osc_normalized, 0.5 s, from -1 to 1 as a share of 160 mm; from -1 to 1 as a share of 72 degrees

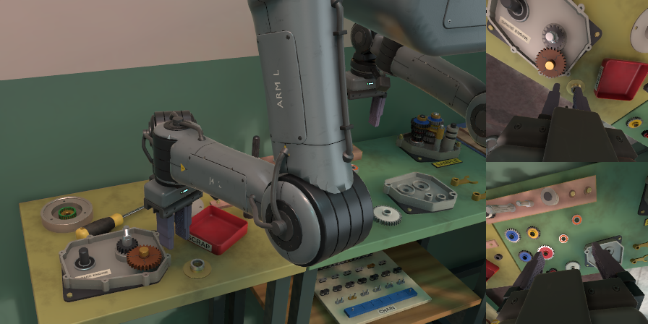R 429 -221 156, 0 0 -100, 0 -100 0, 94. L 259 276 82, 0 0 -100, 44 -90 1, 28. Base. Camera -480 511 682, 78 -38 -50, -41 -91 5

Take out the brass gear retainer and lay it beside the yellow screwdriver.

[0.000, 0.000, 0.000, 0.000, 0.000, 0.000, -1.00, 0.091, 0.300, 0.000, 0.002, -0.001, -0.015, 0.39, 0.000, 0.000, 0.000]
